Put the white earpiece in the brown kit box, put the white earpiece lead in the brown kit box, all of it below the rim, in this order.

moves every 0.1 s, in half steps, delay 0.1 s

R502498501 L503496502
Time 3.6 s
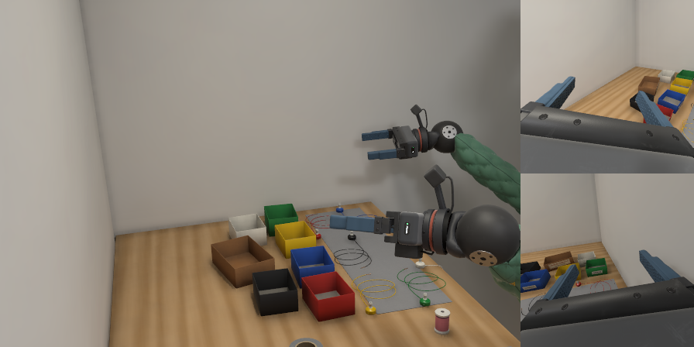C519 R564620648400507503502485599110e713678590 L530601477413507549547539579110e672678468

R502494501 L502492501
R503482499e496484502 L503480499e495484501
R504466500e499468502 L503466499e497468501
R504452500e496456502 L504452500e497456501
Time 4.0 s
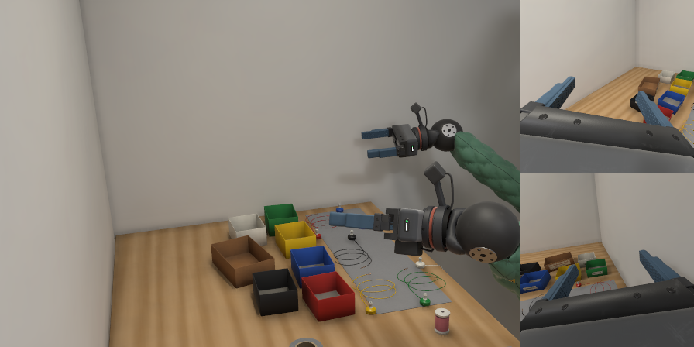C519 R564618648400507503502485599110e712677590 L530598477413507549547539579110e671678468

R503444502e490454501 L503444502e490456501
R502444501e489454503 L503442502e487454502
R502452501e495456501 L502450501e493456503
R502452501e495456501 L503452499e496456502
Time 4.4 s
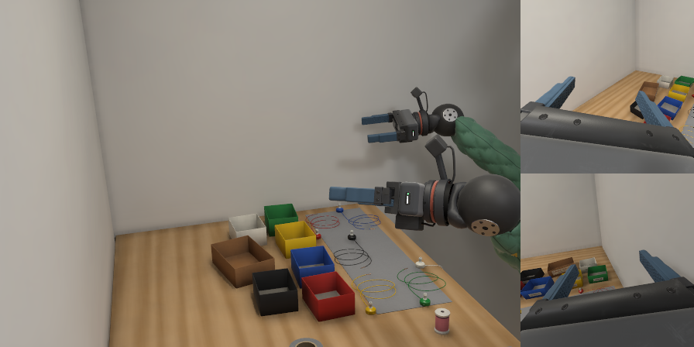C519 R564606648400507503502485599110e712665590 L530587477413507549548539579110e670666468

R504452500e496454502 L504452500e497456501
R504454500e496456502 L503452502e497456501
R504456500e496456502 L503454502e496456502
R502456501e495456501 L502454501e496456502
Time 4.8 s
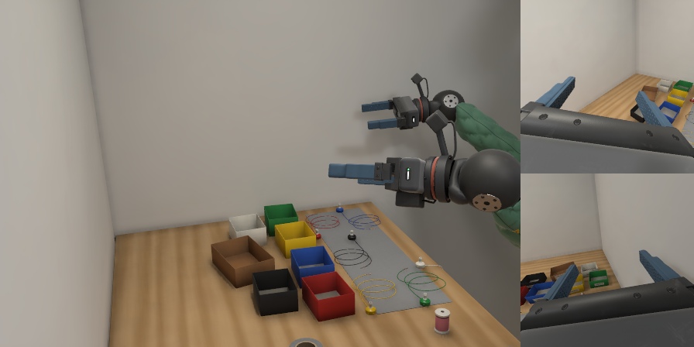C519 R564598648400507503502485599110e712658590 L530579477413507549547539579110e670659467

R502456501e496456502 L503456499e498456503
R502464501e501458503 L504464500e504458505
R503476502e503468502 L504476500e507468504
L503488502
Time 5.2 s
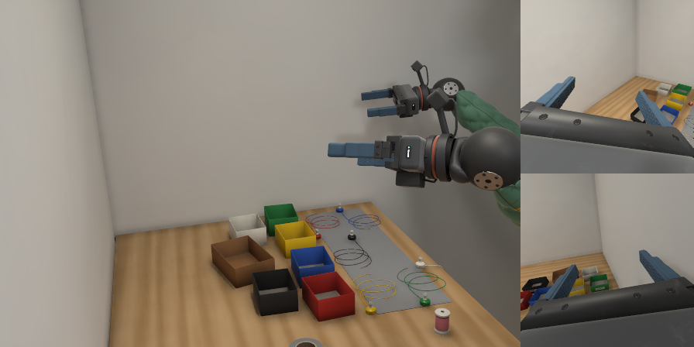C519 R564590648400507503502485599110e713648589 L530571477413507549547539579110e672649468

hold
hold
hold
R503496499
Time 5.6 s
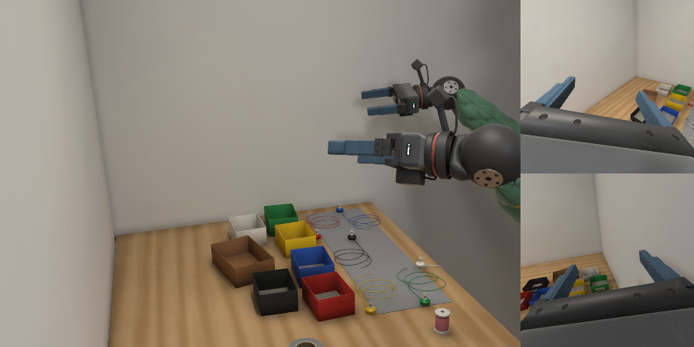C519 R564590648400507503502485599110e713648590 L530571477413507549547539579110e672648468

Le497498489
Le504496467
Le506494448
Le509492440
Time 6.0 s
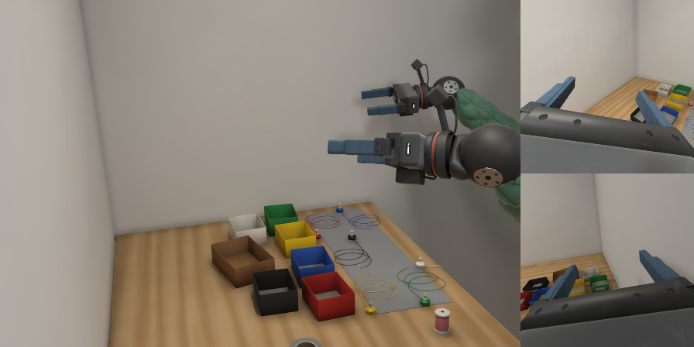C519 R564590648400507503502485599110e713648589 L530571477413507549547539579110e673648465

L505498503500500500460e508492444
L512506514499500497460e511496471
L522520530497502493460e517500499
L537536551495504485460
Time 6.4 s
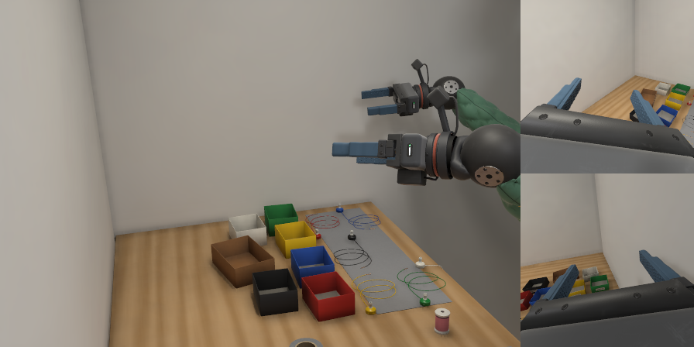C519 R564590648400507503502485599110e713648589 L531572479413509549548539579079e676647454

L548550564494504480475
L556560574493504477500
L559562576491506476500
L560566579491506476500
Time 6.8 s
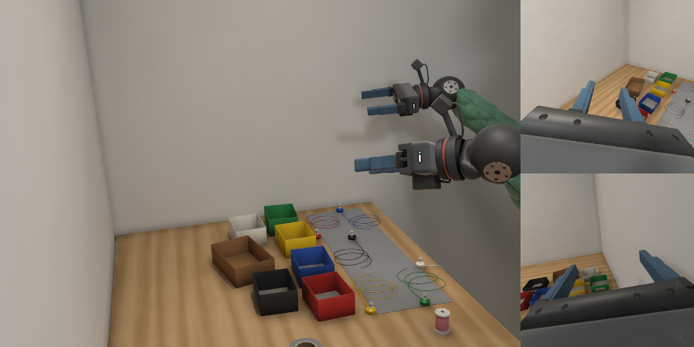C519 R564590648400507503502485599110e713648589 L542585494418525551557534575045e687648463

L558564578491506476500e544500539
L558564578492506474500e542498539
L560564579491506473500e541498541
L560564579491506476500e540498546
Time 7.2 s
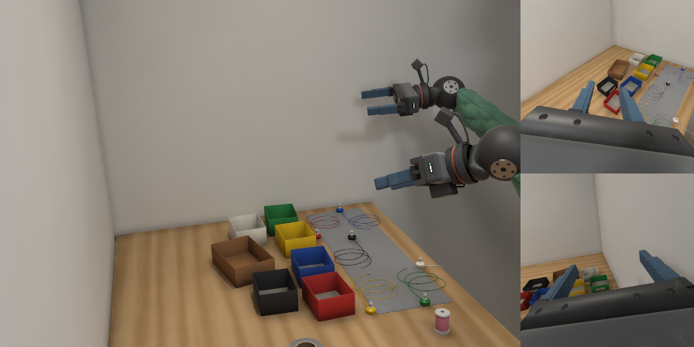C519 R564590648400507503502485599110e713647589 L554599510425542551565528571045e698647471

L561564577491506476500e537496535
L559562576492506474500e530496504
L561562577492504474500e522494490
L560564574491504476500e518496483
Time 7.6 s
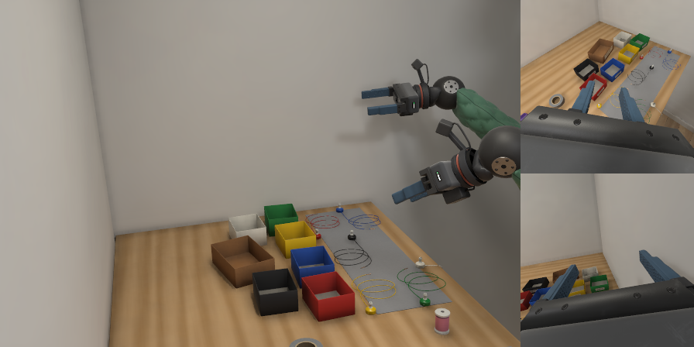C519 R564590648400507503502485599110e713647589 L566613526436557551571520567045e706646474

L561564577492506474500e514498492
L561562577492506474500e508498498
L561562577492506474500e502500497
L560562574491506476500e498502499
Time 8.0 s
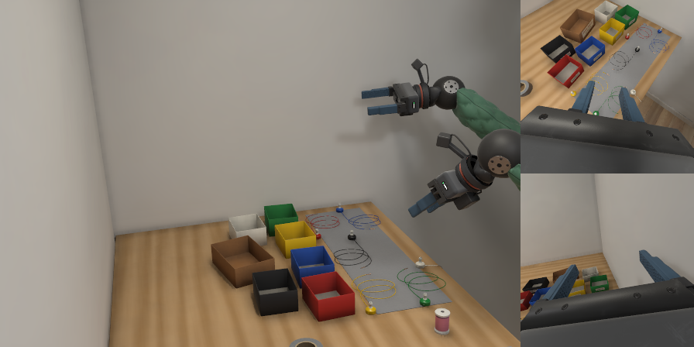C519 R564590648400507503502485599110e713647589 L578627542449571549576511564045e710645473

L558562573493506477500e493502503
L551570573494506475500e491504511
L538576568495506478500e480504509
L517580557495504485500e484504511
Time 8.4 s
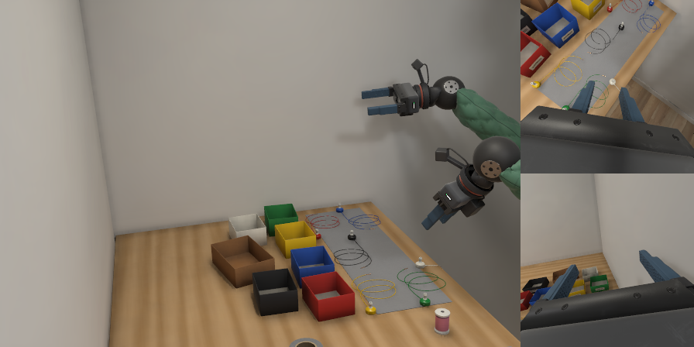C519 R565590648400507503502485599110e713648589 L588642557463581546580501561045e709646474

L499572544e491502511
L492554528e495500511
L493534515e496502507
L497516505e495502504
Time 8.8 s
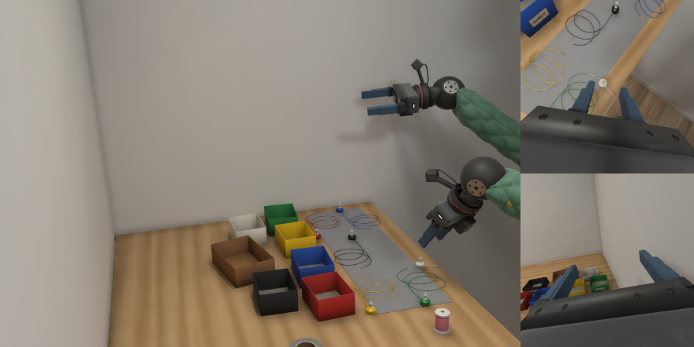C519 R564590648400507503502485599110e713648589 L588653564466582546580500560045e709646475

hold
hold
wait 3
L501496498
L502494497
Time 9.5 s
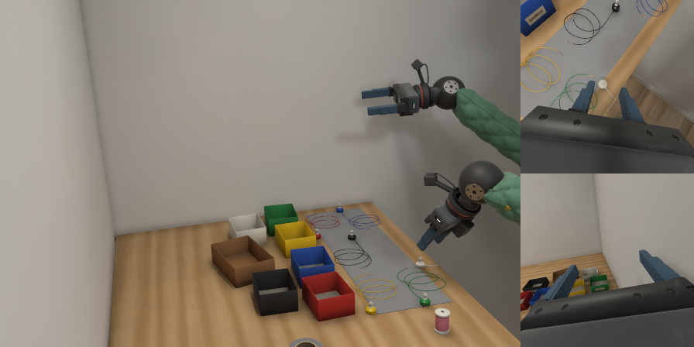C519 R564590648400507503502485599110e713648589 L587655564466582546580500560045e708646475

hold
hold
hold
L496510502500500500495
L490522505
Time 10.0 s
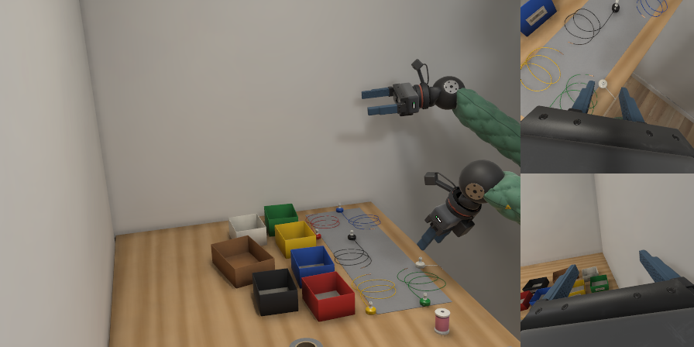C519 R564590648400507503502485599110e713648589 L587654564466582546580500560045e708646475

L486532508
L483538508e486504503
L488538509e488502500
L491536506e490502501
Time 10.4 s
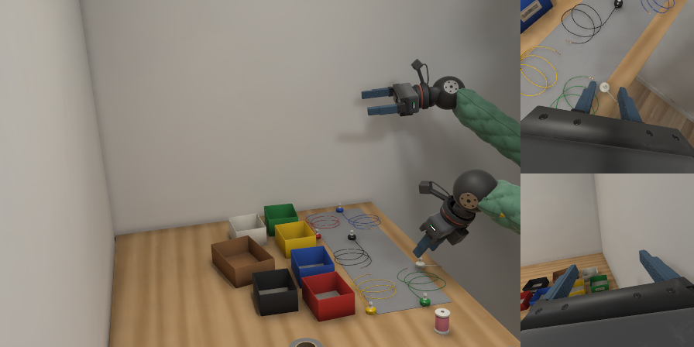C519 R564590648400507503502485599110e713648589 L584662566466582546580500560040e707646476

L495528504e493502503
L496520502e495502504
L499508502e496502502
Le496502502
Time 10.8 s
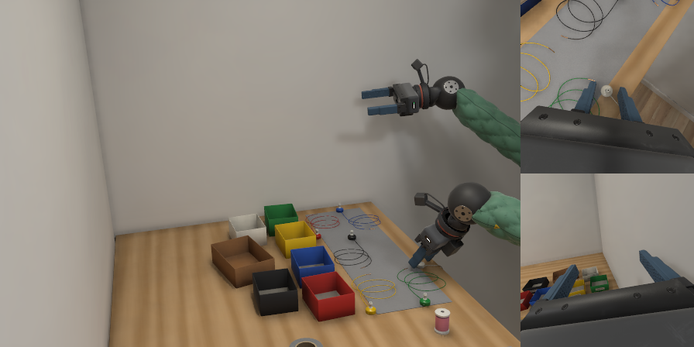C519 R564590648400507503502485599110e713648589 L583668567466582546580500560040e706646476

hold
L500498500500498500460
hold
hold
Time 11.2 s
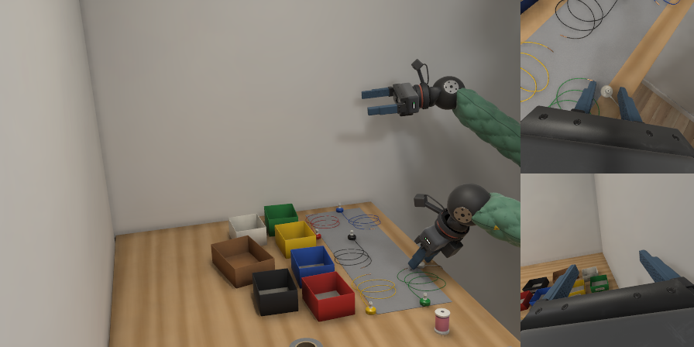C519 R564590648400507503502485599110e713648589 L583668567466582546580500560040e707646476

hold
hold
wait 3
L502478497
L499454497e485502502
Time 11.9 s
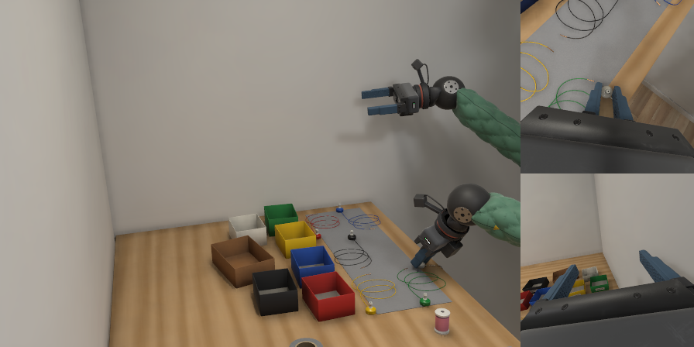C519 R564590648400507503502485599110e713648589 L583668567465582545580500561020e707646477

L488426497502500501500e469506509
L474406496503500502500e454508519
L462398498503500502500e456508557
L451394500504500505500e454504587
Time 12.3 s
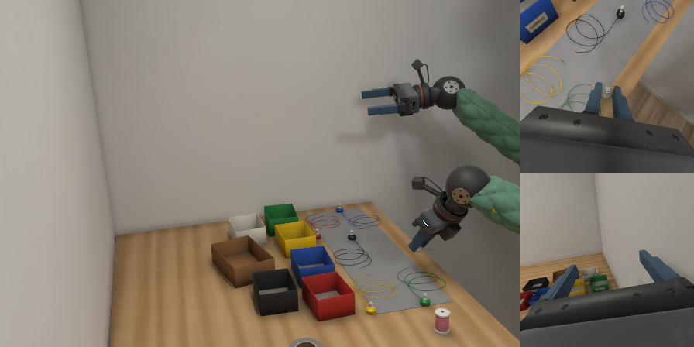C519 R565590648400507503502485599110e713648589 L579652567464581547579500561020e700647481

L446394504504500505500e438504579
L445396502504500505500e417504555
L442394500505500503500e403502544
L441394497505500503500e397498542
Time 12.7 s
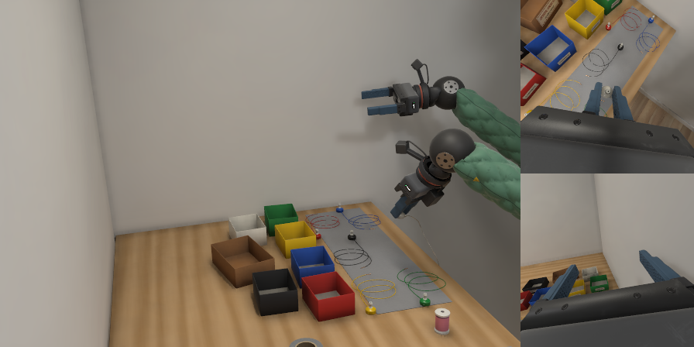C519 R564590649400507503502485599110e713648589 L569634567462579549580501561020e691648492

L437398496505500503500e393494540
L431402493504500505500e389490540
L424408491504500505500e384484537
L418412488e381478533
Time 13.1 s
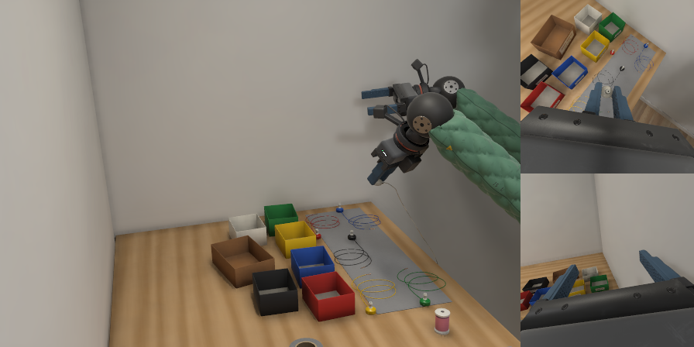C519 R564590648400507503502485599110e713648589 L556613567461576551580500561020e670647500

L415422486503498502500e383474527
L410426483e385470523
L408434479e389468517
L403436478502500504500e389462512
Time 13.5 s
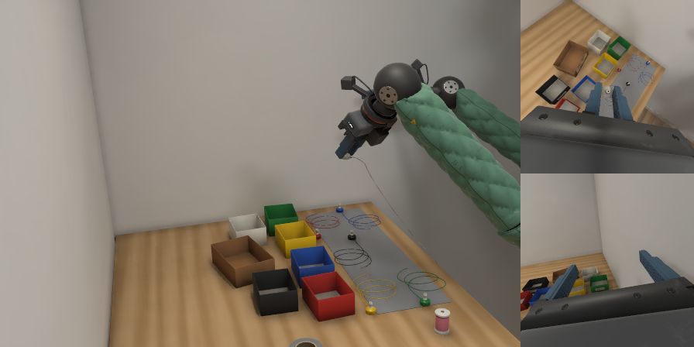C519 R564590648400507503502485599110e713648589 L535595564459574553579500561020e641640507

L400444483e395460511
L399450492503498502500e401456512
L393458503e403450513
L392468512500498500500e408448516
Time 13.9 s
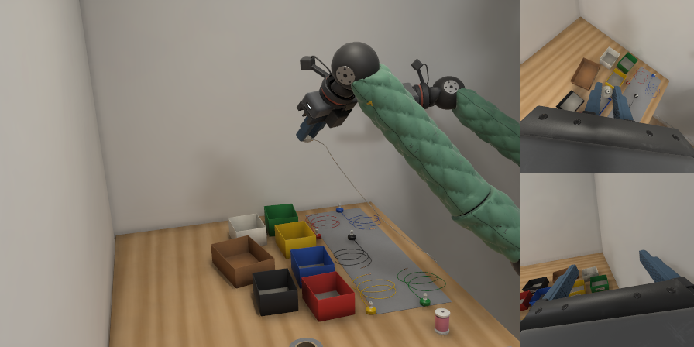C519 R564590648400507503502485599110e713648589 L514585561458573554579500561020e620632509

L392478523e414448518
L392486530497498501500e420446519
L393492538e424444521
L398496541e430442523
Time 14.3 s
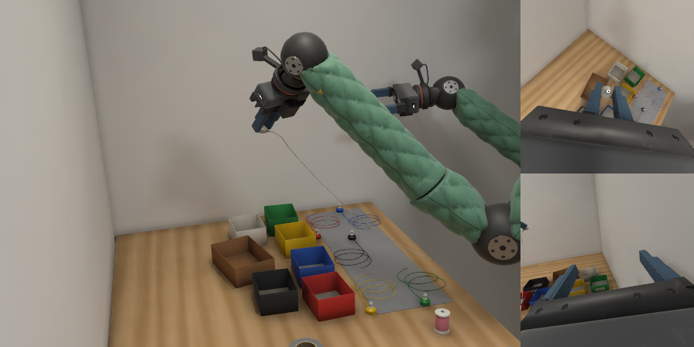C519 R564590648400507503502485599110e713648589 L493581566459574553579500562020e607624512

L397502545499498502500e433440522
L400512545497498501500e436440520
L419542540497498498500
L444574534495500497500
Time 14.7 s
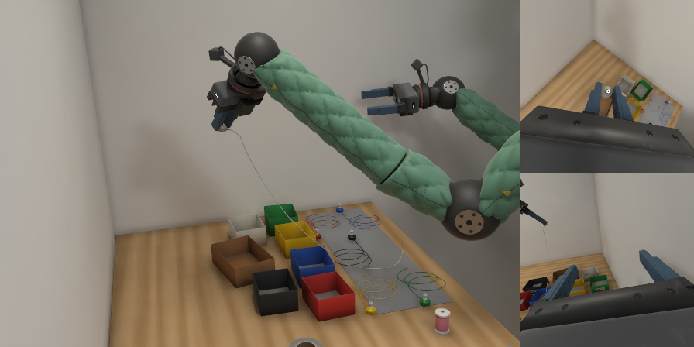C519 R564590648400507503502485599110e713648589 L472582574459575552578500562020e594612516

L482600526495500497500
L510608518493500496500e524522496
L528614512493498496500e534532490
L530616509493500496500e534532490
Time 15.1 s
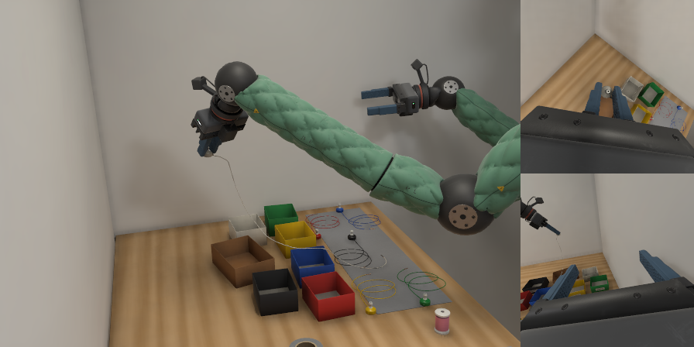C519 R564590648400507503502485599110e713648589 L465604580462579548578500562020e597614516

L528612508495500497500e534528495
L528612508493500496500e531524495
L528608508493500496500e527520498
L526590507495500497500e520516498
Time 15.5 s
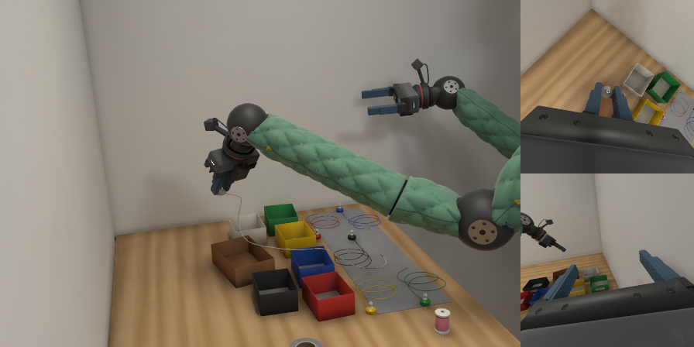C519 R564590648400507503502485599110e713648589 L471628582464582545578500563020e605621515

L520568505498500496500
L512542503
L506518501498500499500
hold
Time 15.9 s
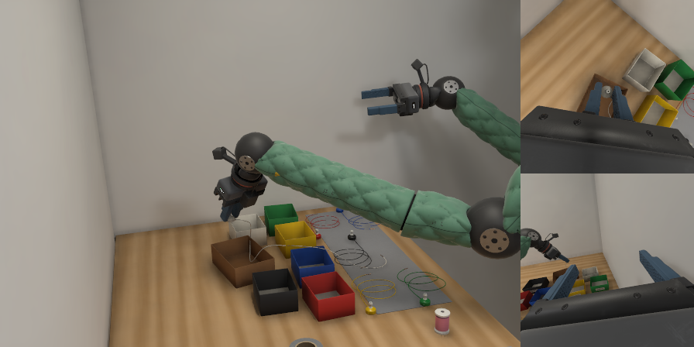C519 R564590648400507503502485599110e713648589 L474641583466583543578500562020e608623514

hold
hold
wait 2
L503494499
hold
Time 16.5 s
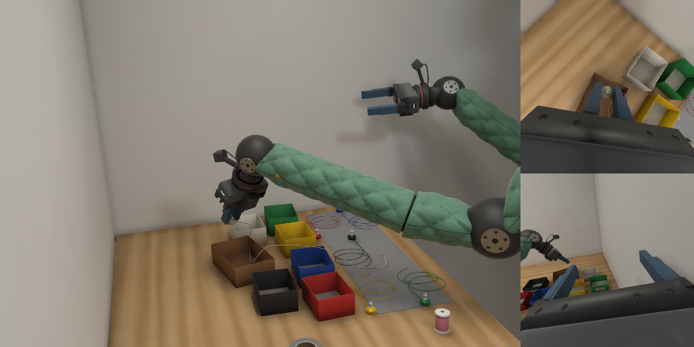C519 R564590648400507503502485599110e713648589 L474641583466584543578500562020e608623514

hold
hold
L498510492498500499500
L495528485497500498500
L492550479496498495500
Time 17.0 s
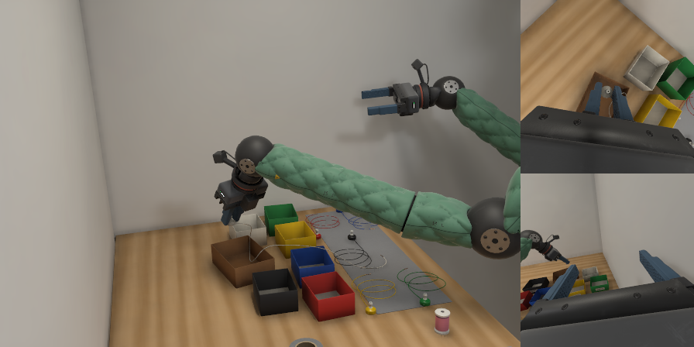C519 R564590648400507503502485599110e713648589 L474643582466584542578500562020e608623514

L493564481494498494500
L502568497
L512562514e501500503
L515554518
